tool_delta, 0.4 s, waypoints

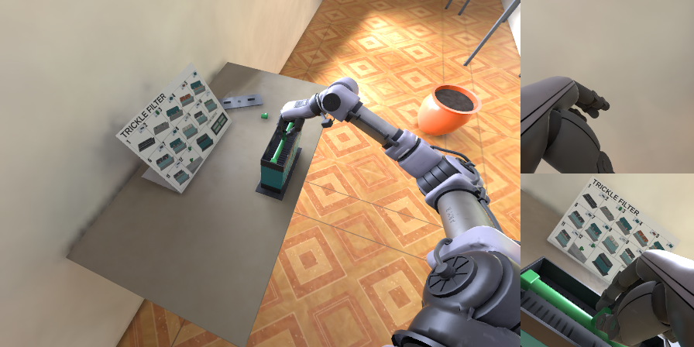R 87 586 533, -16 99 -3, -94 -14 32, 0, tips 15 42 123, 22 60 126, 5 48 124, -12 43 56, -28 40 50. L -530 507 -125, -36 93 5, 83 34 -45, 96, tips 15 12 123, 26 -105 124, 5 -106 125, -16 -106 122, -40 -102 103. Base. Head -46 57. Camera 1577, 0 84 54, 100 0 0

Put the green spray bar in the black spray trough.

R500498510500500500500t505529484i498471486m500498500r500500500l500500500 L500500500 B500500500
